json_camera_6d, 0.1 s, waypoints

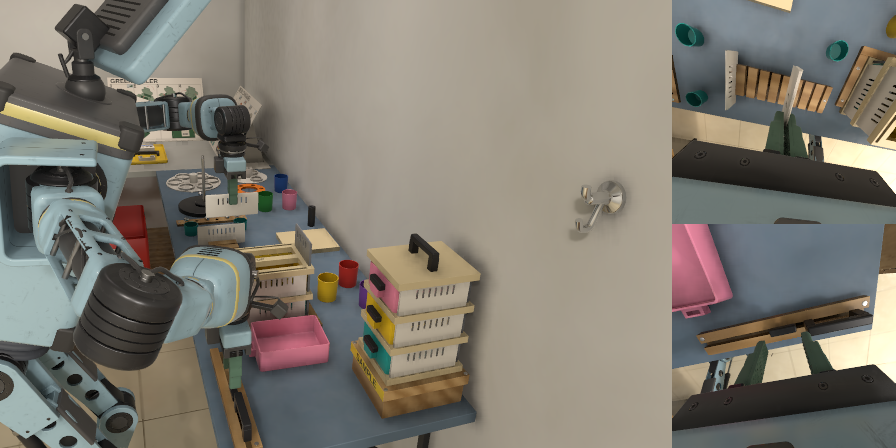R -190 270 1021, -7 91 40, 35 40 -85, 48. L -269 -65 1451, -7 91 40, 35 40 -85, 4. Base. Camera 738, 6 -91 -40
{"right": {"position": [-0.190, 0.270, 1.021], "rotation": [0.935, -0.084, 0.344, 0.348, 0.397, -0.849], "gripper": 0.048}, "left": {"position": [-0.269, -0.065, 1.451], "rotation": [0.935, -0.081, 0.345, 0.348, 0.400, -0.848], "gripper": 0.004}, "base": [0.000, 0.000, 0.000]}

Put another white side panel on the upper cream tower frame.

{"right": {"position": [-0.191, 0.269, 1.021], "rotation": [0.933, -0.085, 0.349, 0.353, 0.397, -0.847], "gripper": 0.048}, "left": {"position": [-0.249, -0.044, 1.406], "rotation": [0.938, -0.081, 0.338, 0.342, 0.398, -0.851], "gripper": 0.000}, "base": [0.000, 0.000, 0.000]}
